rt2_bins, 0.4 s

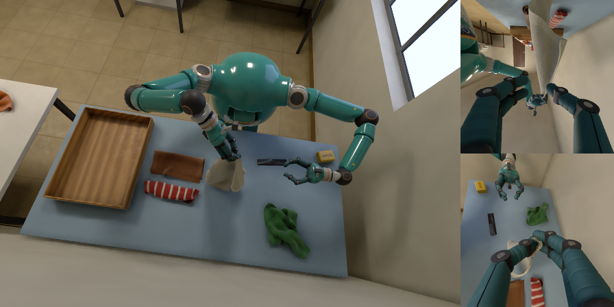R 479 -35 445, 30 64 -71, 95 -12 30, 0, tips 0 -5 146, 12 1 145, -12 6 148. L 444 206 286, -1 -100 -8, 100 -1 1, 28, tips 0 23 145, 12 -22 146, -12 -22 146. Base. Camera 756 -87 1117, -38 5 -92, -12 99 10

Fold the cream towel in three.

0 111 124 165 162 154 103 255 128 128 128 128 128 128 128 128 128 128 128 128 128 128 128 198 128 128 128 128 128 128 128 128 128 128 128 128
